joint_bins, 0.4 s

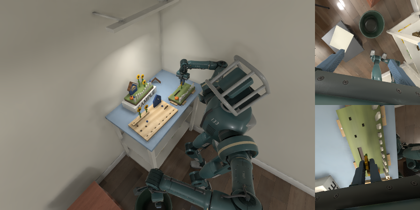R joints 92 127 -86 121 -87 95 -53, 177 -537 149, 0 1 -100, -74 68 0, 12. L joints -37 129 37 96 120 -80 27, 459 341 238, 0 0 -100, 0 -100 0, 110. Torso joints 407. Base. Camera 427 508 1060, 0 -66 -75, -100 7 -6

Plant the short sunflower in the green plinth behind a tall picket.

133 155 115 104 117 120 75 0 127 128 128 129 127 130 128 255 131 128 128 128
